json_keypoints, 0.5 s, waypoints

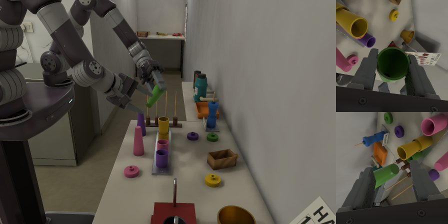R 489 -128 232, 61 55 -57, -47 -33 -82, 55. L 537 -7 231, 45 -67 -59, 47 -39 80, 43. Base. Camera 581 -889 519, -1 92 -39, 100 2 2
{"right": {"points": [416.5, -194.4, 300.4, 507.1, -115.9, 262.4, 471.9, -140.9, 201.0]}, "left": {"points": [483.5, 73.4, 301.9, 552.0, -19.5, 256.3, 522.4, 5.0, 206.0]}, "base": [0.0, 0.0, 0.000]}

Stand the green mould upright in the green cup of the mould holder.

{"right": {"points": [403.8, -183.6, 310.5, 470.8, -94.4, 252.5, 473.7, -155.9, 209.7]}, "left": {"points": [494.9, 94.4, 316.6, 550.7, 5.1, 252.0, 549.7, 50.3, 215.0]}}
